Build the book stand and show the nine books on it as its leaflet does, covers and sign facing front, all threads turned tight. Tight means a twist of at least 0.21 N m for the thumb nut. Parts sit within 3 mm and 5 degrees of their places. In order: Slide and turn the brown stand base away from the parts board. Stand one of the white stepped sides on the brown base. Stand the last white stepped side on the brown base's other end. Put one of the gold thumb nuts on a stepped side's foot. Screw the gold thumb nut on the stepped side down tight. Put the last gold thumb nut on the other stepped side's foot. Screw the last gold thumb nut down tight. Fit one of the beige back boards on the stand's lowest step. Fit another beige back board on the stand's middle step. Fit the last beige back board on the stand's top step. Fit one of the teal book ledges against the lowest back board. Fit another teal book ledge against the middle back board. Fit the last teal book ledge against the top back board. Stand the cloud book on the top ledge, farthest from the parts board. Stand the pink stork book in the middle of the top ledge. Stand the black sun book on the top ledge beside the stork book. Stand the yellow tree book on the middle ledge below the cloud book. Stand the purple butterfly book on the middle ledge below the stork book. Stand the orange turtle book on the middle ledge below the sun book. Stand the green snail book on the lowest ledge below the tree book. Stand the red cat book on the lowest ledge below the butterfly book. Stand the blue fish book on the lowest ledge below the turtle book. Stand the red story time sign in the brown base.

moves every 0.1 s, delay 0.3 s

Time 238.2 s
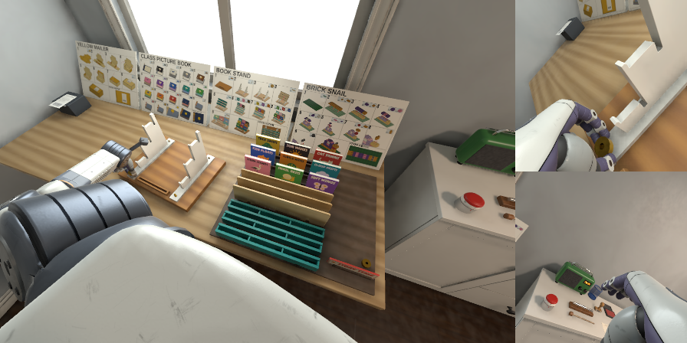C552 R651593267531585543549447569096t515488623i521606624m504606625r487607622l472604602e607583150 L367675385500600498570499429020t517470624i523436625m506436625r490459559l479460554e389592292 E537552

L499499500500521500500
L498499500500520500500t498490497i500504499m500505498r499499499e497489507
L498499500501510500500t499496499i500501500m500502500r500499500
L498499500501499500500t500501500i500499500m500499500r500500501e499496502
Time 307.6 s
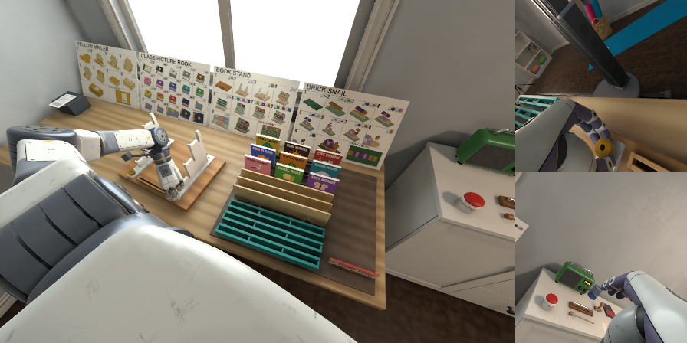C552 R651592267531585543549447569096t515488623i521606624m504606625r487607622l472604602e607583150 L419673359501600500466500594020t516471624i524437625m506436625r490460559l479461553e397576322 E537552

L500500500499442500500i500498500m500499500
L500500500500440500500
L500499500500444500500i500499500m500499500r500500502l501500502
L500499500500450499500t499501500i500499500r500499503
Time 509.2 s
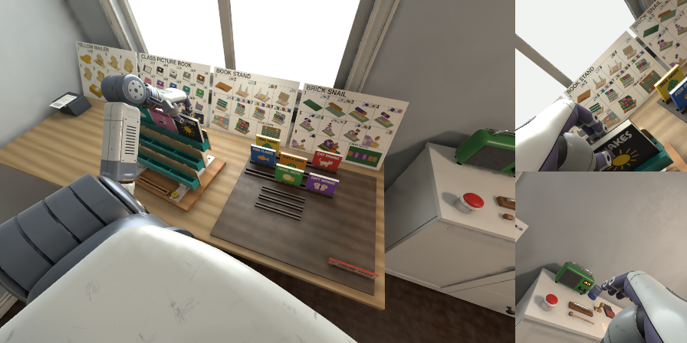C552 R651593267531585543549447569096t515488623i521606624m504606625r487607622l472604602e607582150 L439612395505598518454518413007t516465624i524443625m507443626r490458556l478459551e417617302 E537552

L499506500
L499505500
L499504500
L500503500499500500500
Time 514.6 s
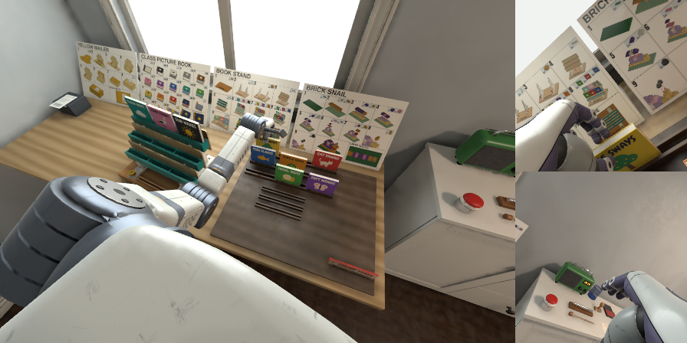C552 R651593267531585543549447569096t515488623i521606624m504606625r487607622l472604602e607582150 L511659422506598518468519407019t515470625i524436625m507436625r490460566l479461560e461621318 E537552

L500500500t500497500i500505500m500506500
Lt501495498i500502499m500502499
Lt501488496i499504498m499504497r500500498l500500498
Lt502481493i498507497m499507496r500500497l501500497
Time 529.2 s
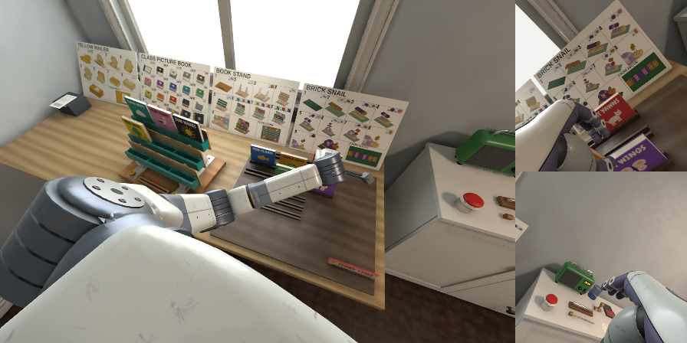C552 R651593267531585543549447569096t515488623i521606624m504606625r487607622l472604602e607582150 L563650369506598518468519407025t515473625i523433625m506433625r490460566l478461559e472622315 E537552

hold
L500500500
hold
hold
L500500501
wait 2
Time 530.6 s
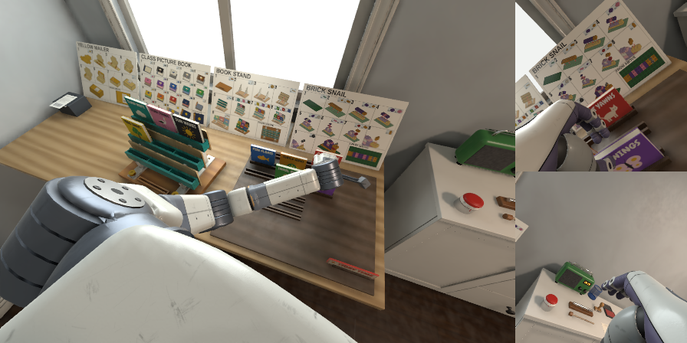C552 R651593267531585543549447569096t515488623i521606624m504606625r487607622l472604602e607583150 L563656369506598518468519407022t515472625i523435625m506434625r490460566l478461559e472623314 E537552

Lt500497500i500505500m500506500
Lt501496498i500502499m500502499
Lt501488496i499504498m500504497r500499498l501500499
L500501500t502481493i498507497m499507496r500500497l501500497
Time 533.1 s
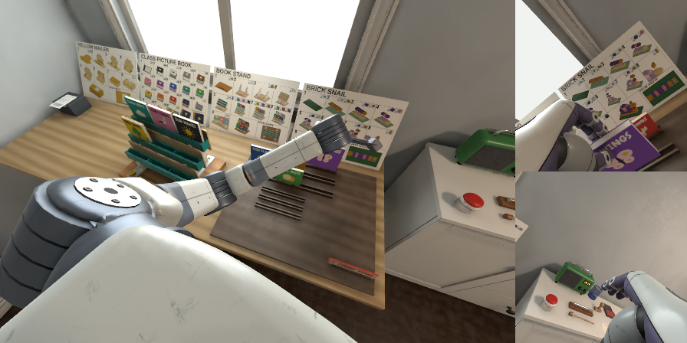C552 R651593267531585543549447569096t515488623i521606624m504606625r487607622l472604602e607582150 L556621375506598518468519407007t515464624i524442625m506442625r490458556l478458551e472615325 E537552

L453480531500501501500
L452483530500502501500
L450485528
L448486526
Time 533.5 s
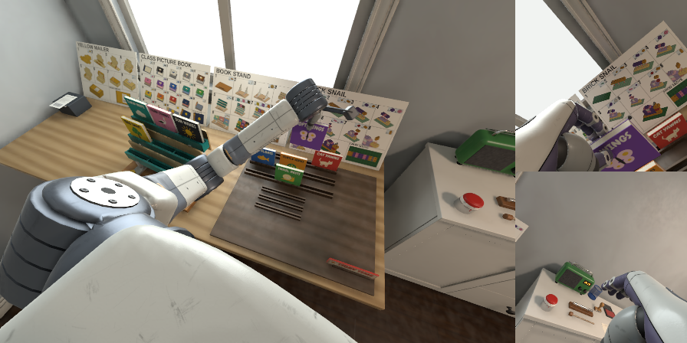C552 R651593267531585543549447569096t515488623i521606624m504606625r487607622l472604602e607583150 L540609387506598518467519408007t515464624i524442625m506442625r490458556l478458551e462609333 E537552

L447487523500501501500
L445486521499502501500
L445486518
L444486516500501500500
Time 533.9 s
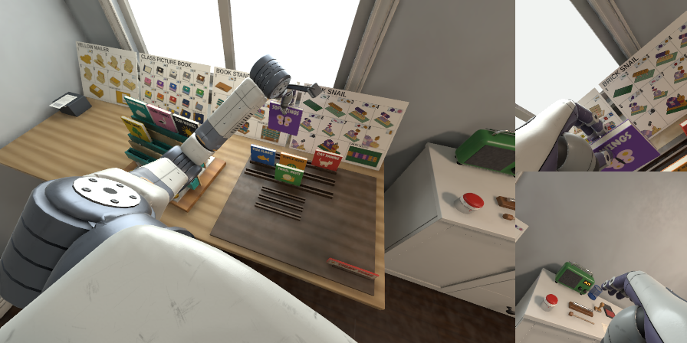C552 R651593267531585543549447569096t515488623i521606624m504606625r487607622l472604602e607583150 L520602398505598518465519408007t515464624i524442625m506442625r490458556l478458551e448605335 E537552

L444487512500501501500
L443486510500501501500
L442486507500501501500
L442486505500502500500i498510496r500499500
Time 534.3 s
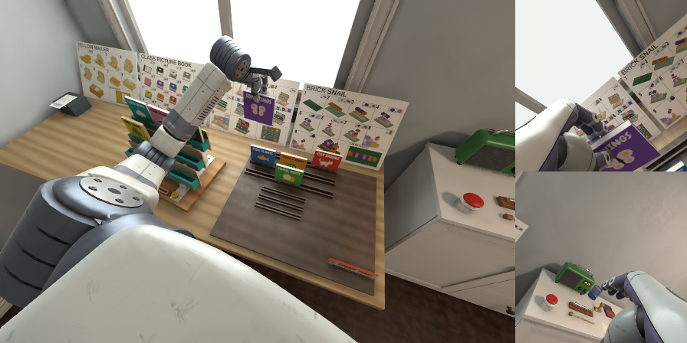C552 R651593267531585543549447569096t515488623i521606624m504606625r487607622l472604602e607582150 L498597406505598517463518409007t515464624i524442625m506442625r490458556l478458551e432600334 E537552

L442486502
L442486499500501501500
L443486497500501501500
L443486495
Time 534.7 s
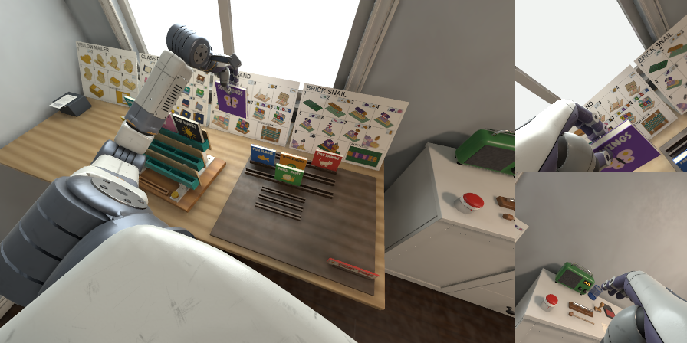C552 R651593267531585543549447569096t515488623i521606624m504606625r487607622l472604602e607583150 L475592408505598517460517410007t515464624i524442625m506442625r490458556l478458551e417595329 E537552

L443487492499501501500
L443488490499501501500
L443489488500502501500
L443493486
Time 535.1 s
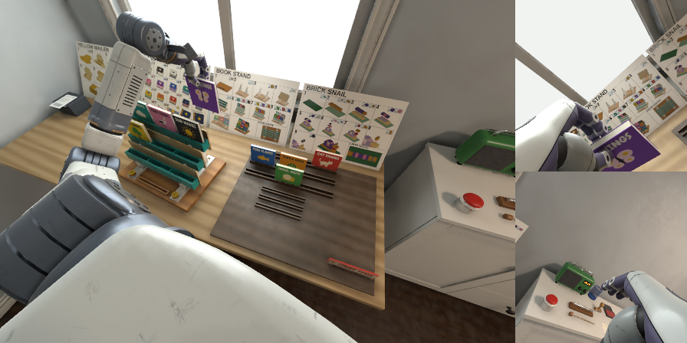C552 R651593267531585543549447569096t515488623i521606624m504606625r487607622l472604602e607583150 L452586407505598517459518411007t515464624i524443625m506442625r490457556l478458551e407593322 E537552

L444500484500501501500
L446509483499501501500
L451521483
L459534485499501501500
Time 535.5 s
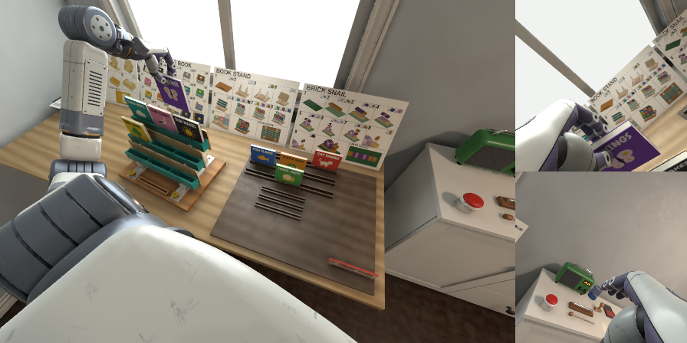C552 R651593267531585543549447569096t515488623i521606624m504606625r487607622l472604602e607583150 L429582402504598517457517411007t515464624i524443625m506442625r490457556l478458551e403595316 E537552

L470545489
L482554493
L492556496
L498556499
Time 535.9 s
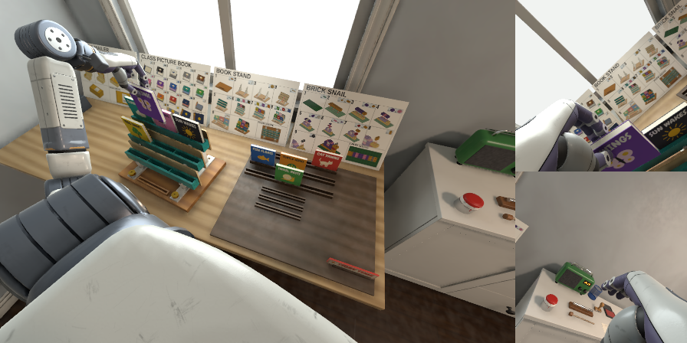C552 R651593267531585543549447569096t515488623i521606624m504606625r487607622l472604602e607583150 L410589395504599517456517412007t515464624i524443625m506442625r490457556l478458551e403601309 E537552

L500547500
L500535500
L500521500
hold
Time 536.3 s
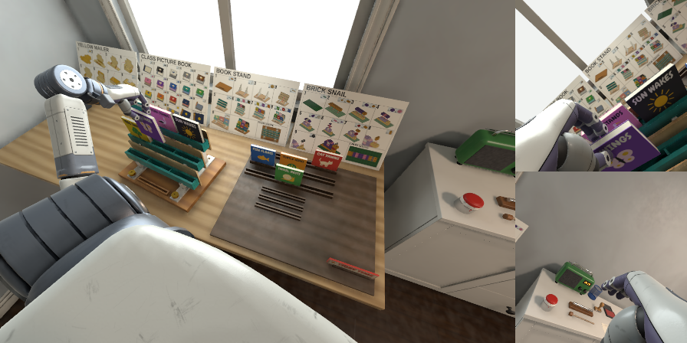C552 R651593267531585543549447569096t515488623i521606624m504606625r487607622l472604602e607582150 L405611393504599516455516412007t515464624i524443625m506442625r490457556l478458551e407611300 E537552

hold
hold
hold
hold
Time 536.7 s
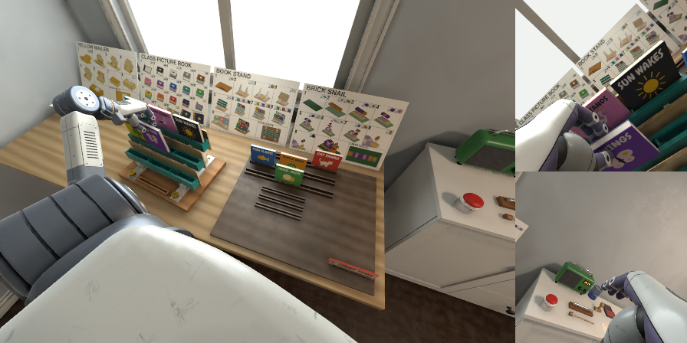C552 R651593267531585543549447569096t515488623i521606624m504606625r487607622l472604602e607582150 L405621393504599516455516412007t515464624i524443625m506442625r490457556l478458551e410614296 E537552

L500499499
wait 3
L501500501
L502501503
L502502504501499500500
L502503504
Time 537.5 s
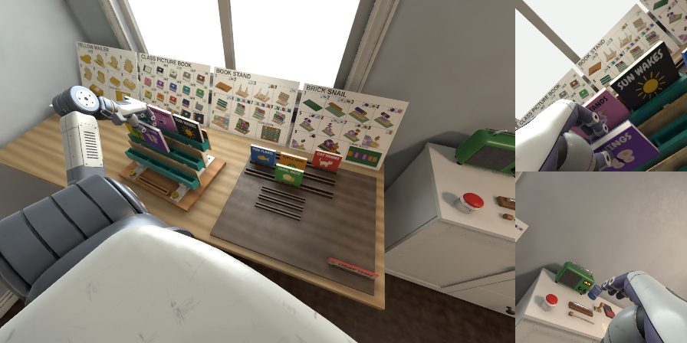C552 R651593267531585543549447569096t515488623i521606624m504606625r487607622l472604602e607582150 L405621393504599516455516412007t515464624i524443625m506442625r490457556l478458551e410614296 E537552

L503503504
L503502504
L502501504501499500500
L502501503
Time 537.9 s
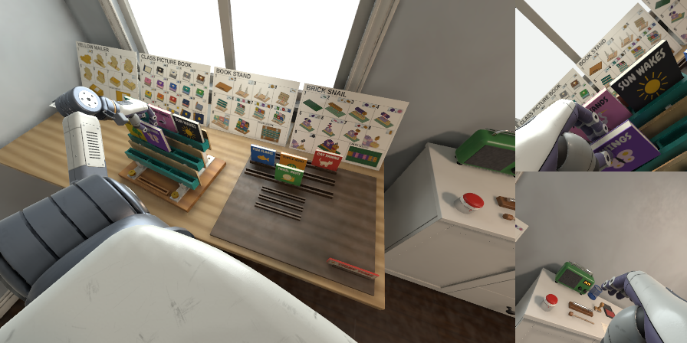C552 R651593267531585543549447569096t515488623i521606624m504606625r487607622l472604602e607582150 L405622394503598517456517412007t515464624i524443625m506442625r490457556l478458551e410614297 E537552

L502502503501499500500
L502503502
L501504501
L500504500
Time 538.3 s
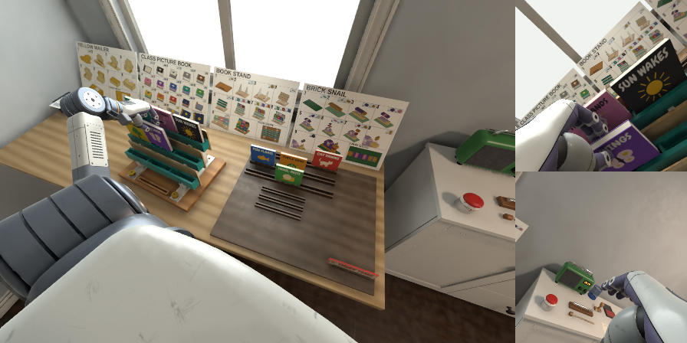C552 R651593267531585543549447569096t515488623i521606624m504606625r487607622l472604602e607582150 L406623396503598518457517411007t515464624i524443625m506442625r490457556l478458551e411615297 E537552

L500503500
L501502499
L502501499
hold
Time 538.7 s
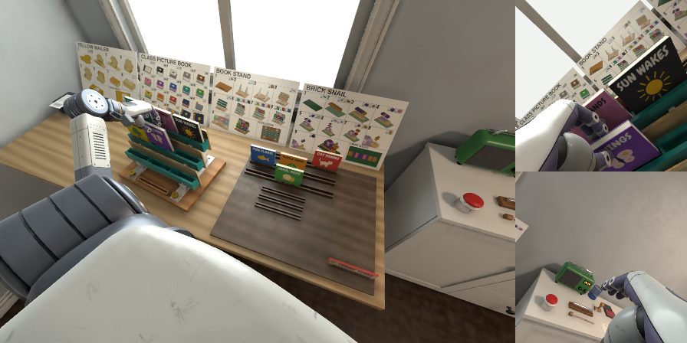C552 R651593267531585543549447569096t515488623i521606624m504606625r487607622l472604602e607582150 L407624397503598518457518411007t515464624i524443625m506442625r490457556l478458551e412615297 E537552

L501501499
L500503500
L498505500499500499500
L498506501499500498500
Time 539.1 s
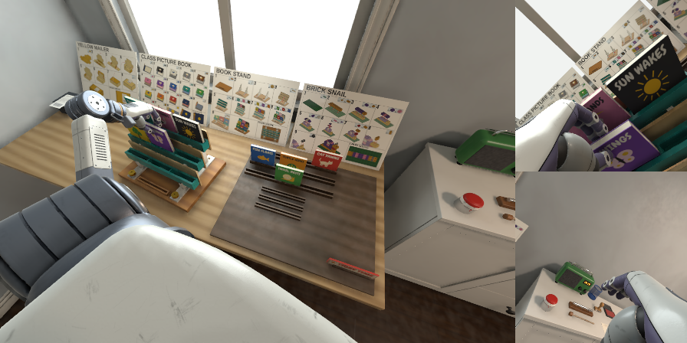C552 R651593267531585543549447569096t515488623i521606624m504606625r487607622l472604602e607582150 L407625396503598518457518411007t515464624i524443625m506442625r490457556l478458551e412616297 E537552

L498505501499500498500
L499505501
L499505501499500499500
L499506501
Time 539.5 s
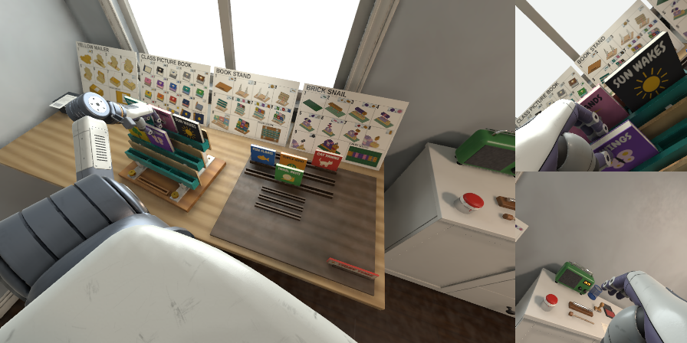C552 R651593267531585543549447569096t515488623i521606624m504606625r487607622l472604602e607582150 L407627397504598517457517411007t515464624i524443625m506442625r490457556l478458551e412616297 E537552

L498506501499500499500
L499505500500500499500
L500505500
hold
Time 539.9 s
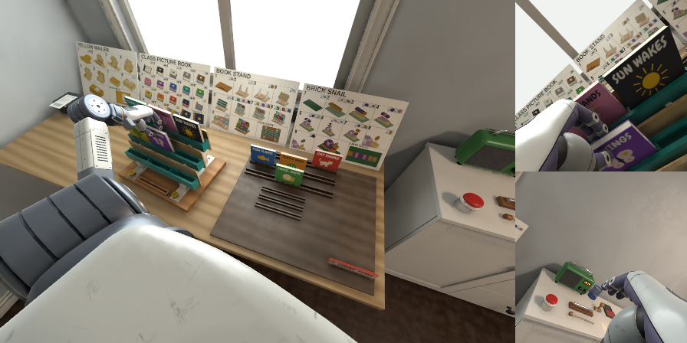C552 R651593267531585543549447569096t515488623i521606624m504606625r487607622l472604602e607582150 L406629397506599516458517411007t515464624i524443625m506442625r490457556l478458551e412616297 E537552

hold
hold
Lt503483494m500508496
L499501499t501492497i499504498m500504498
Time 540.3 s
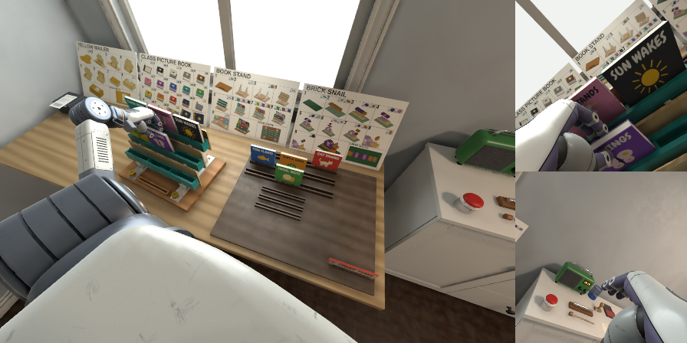C552 R651593267531585543549447569096t515488623i521606624m504606625r487607622l472604602e607582150 L406631397507598516458518411007t515464624i524443625m506442625r490457556l478458551e413616297 E537552

Lt500501500i500499500m500499500
L499501499t500502500i500497500m500497500
L499501499t500504500i500496500m500496500
Lt500504500i500496500m500496500
hold
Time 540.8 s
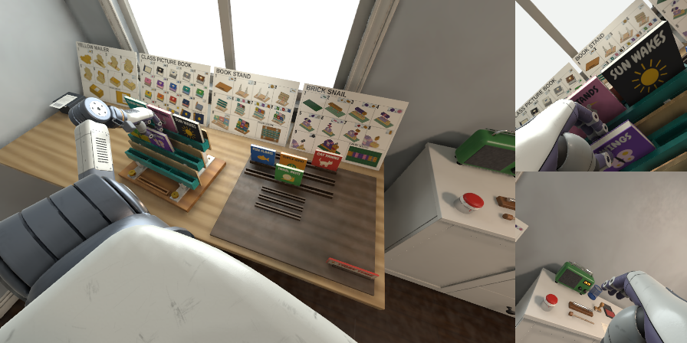C552 R651593267531585543549447569096t515488623i521606624m504606625r487607622l472604602e607582150 L406631397507598516458518411010t515466624i524441625m506441625r490457556l478458551e413616297 E537552

L500499500r500501502l500501502
Li500499500m500499500r500503504l500501503
Lr500502506l501502506
Lr500501504l501500504
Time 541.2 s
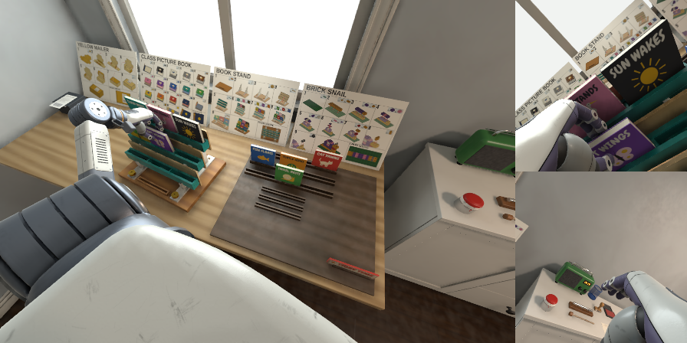C552 R651593267531585543549447569096t515488623i521606624m504606625r487607622l472604602e607582150 L406631396507598516458517411018t515470624i524437625m506436625r490457556l478459551e413616296 E537552

Ll500500502
L500494500r500500502l500500502
L500484500
L501470500r500500502
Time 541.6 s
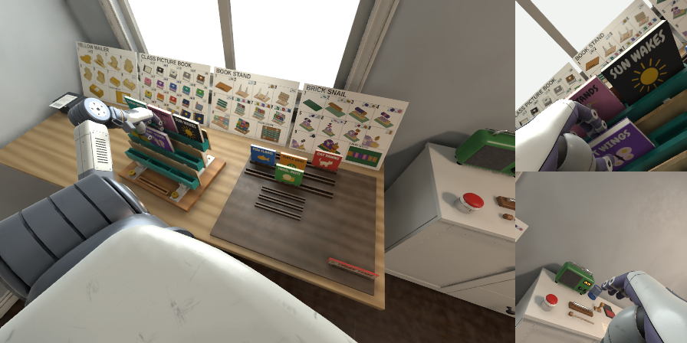C552 R651593267531585543549447569096t515488623i521606624m504606625r487607622l472604602e607582150 L406631396507598516458517411019t515470624i524436625m506436625r490460562l478460556e413616296 E537552

L502458500r500500502l501500502
L508449500t500503500i500497500m500497500r500500502
L517447499
L531452499m500498500
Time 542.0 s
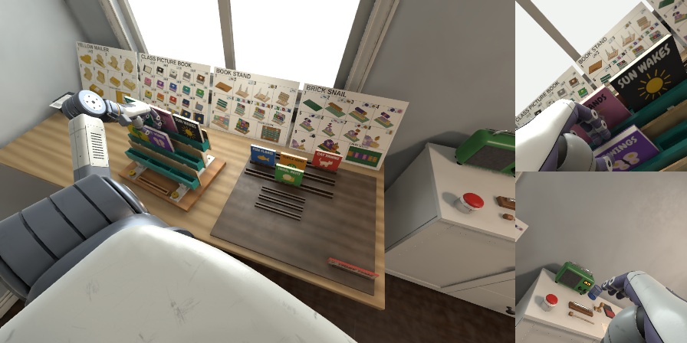C552 R651593267531585543549447569096t515488623i521606624m504606625r487607622l472604602e607582150 L406623396507598516458518411019t515470624i524436625m506436625r490460564l478460558e411615298 E537552

L544463499500499500500l500501500e504495516
L553478499
L558489499500498499500
L559499498
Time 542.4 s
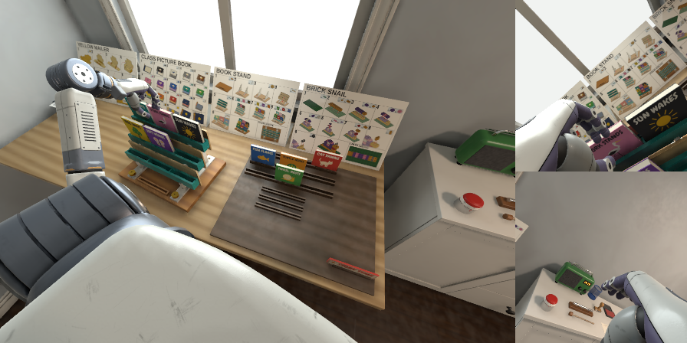C552 R651593267531585543549447569096t515488623i521606624m504606625r487607622l472604602e607582150 L415603396506598516458518411025t514473624i524433625m506433625r490460566l479460559e408609304 E537552

L561506498500499499500
L560511498500499500500
L560513499500498500500
L559513499
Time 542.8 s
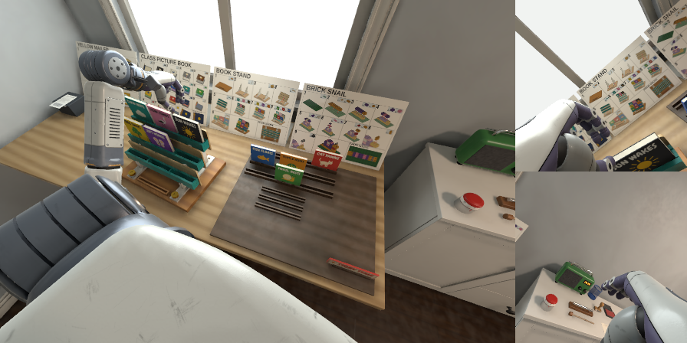C552 R651593267531585543549447569096t515488623i521606624m504606625r487607622l472604602e607582150 L437599396506598517460518410025t514473624i524433625m506433625r490460566l479461559e412610308 E537552

L559513499500499499500
L560514498500499499500e528510509
L560514498501499499500e532511509
L560513498501499499500
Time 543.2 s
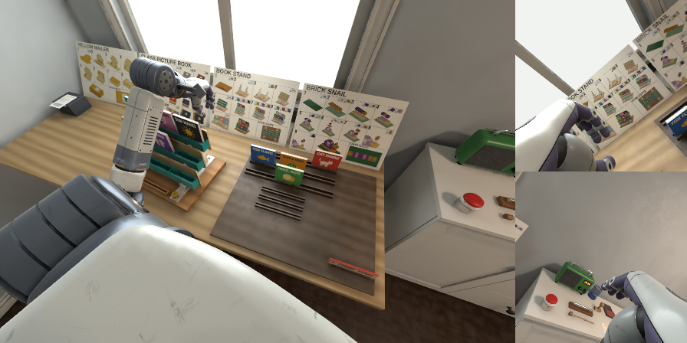C552 R651593267531585543549447569096t515488623i521606624m504606625r487607622l472604602e607582150 L461604396506598516462517409025t514473624i524433625m506433625r490460566l479461559e418613310 E537552

L559513499
L559514499500498500500
L559515498
L560517498500498500500
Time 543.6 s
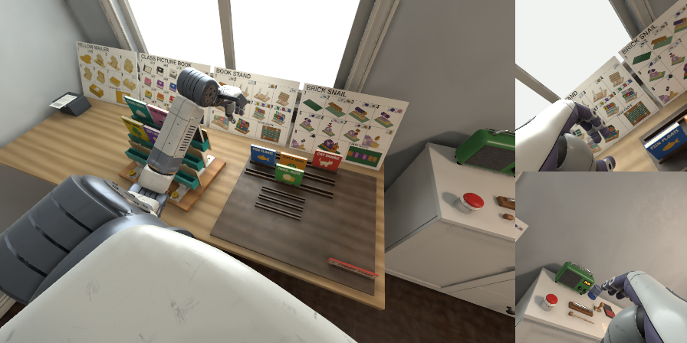C552 R651593267531585543549447569096t515488623i521606624m504606625r487607622l472604602e607582150 L485610396506598517464518409025t514473624i524433625m506433625r490460566l479461559e430617315 E537552

L557519498
L555525498500499499500
L552531498501499499500
L546537499
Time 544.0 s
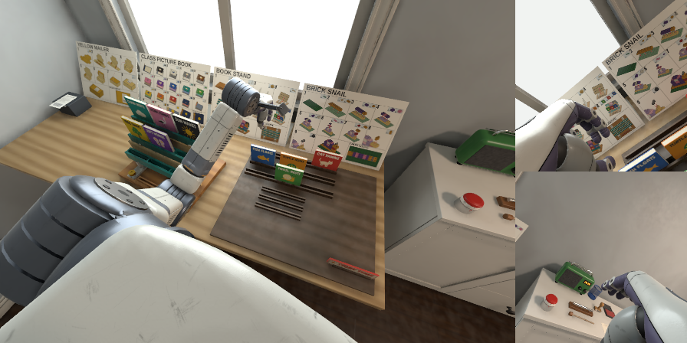C552 R651593267531585543549447569096t515488623i521606624m504606625r487607622l472604602e607582150 L509616396506598517466518408025t514473624i524433625m506433625r490460566l479461559e445619319 E537552

L540544499500499500500
L531549499500499500500
L521553499
L511548499
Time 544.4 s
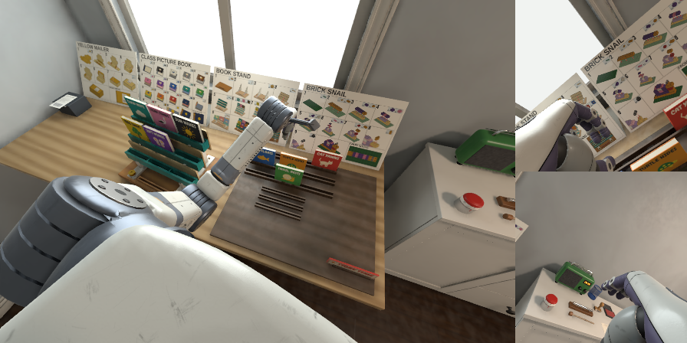C552 R651593267531585543549447569096t515488623i521606624m504606625r487607622l472604602e607582150 L529629395506598518467519407025t514473624i524433625m506433625r490460566l479461559e459622317 E537552

L504537500
L501523500
hold
hold
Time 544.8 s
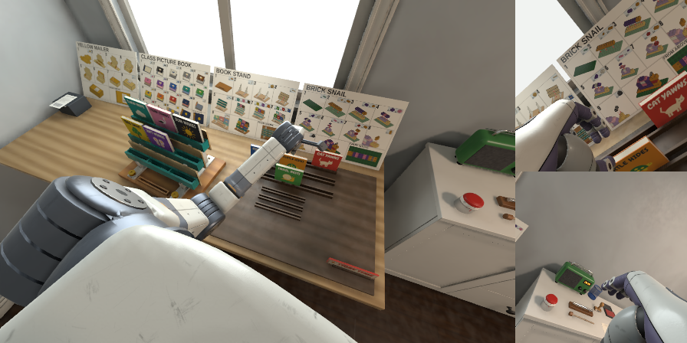C552 R651593267531585543549447569096t515488623i521606624m504606625r487607622l472604602e607582150 L537648395506598517468518407025t514473624i524433625m506433625r490460566l479461559e465625312 E537552

L499500500
hold
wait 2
L500500501
hold
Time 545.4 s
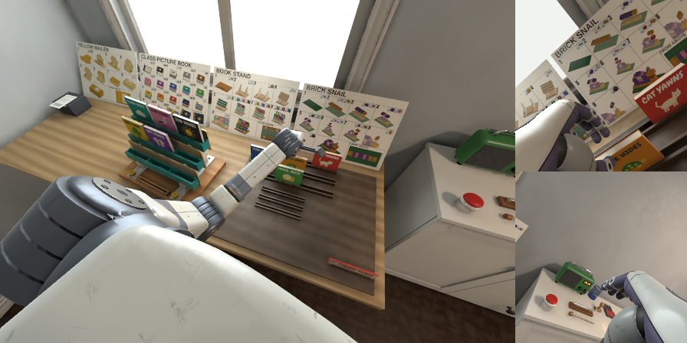C552 R651593267531585543549447569096t515488623i521606624m504606625r487607622l472604602e607582150 L537652395506598518468519407025t514473624i524433625m506433625r490460566l479461559e465626310 E537552

L500500501
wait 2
L500506500
L500513500
L500518500500499499500
L500517501t501495500i500504500m500505500
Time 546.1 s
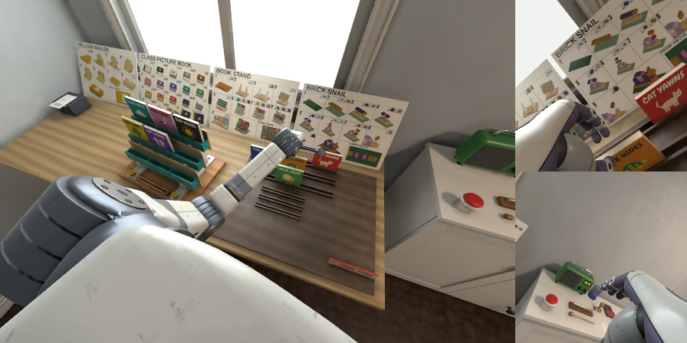C552 R651593267531585543549447569096t515488623i521606624m504606625r487607622l472604602e607582150 L537652395506598518468519407025t514473624i524433625m506433625r490460566l479461559e465626310 E537552

L500514500
L500512500m500505500
L500507499t500496500i500504500m500505500
Lm500505500
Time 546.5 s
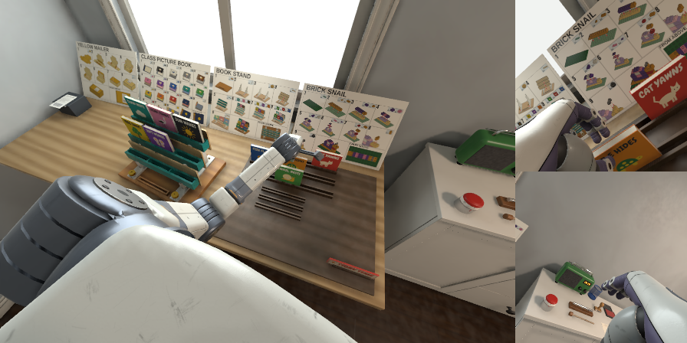C552 R651593267531585543549447569096t515488623i521606624m504606625r487607622l472604602e607582150 L537658396506598518469519407023t515472624i524434625m506434625r490460566l479461559e465626309 E537552

Lt500496500i499504500m500505500
Lt500501500i499504500m500501500
Li500504500m500500499
Li500504500
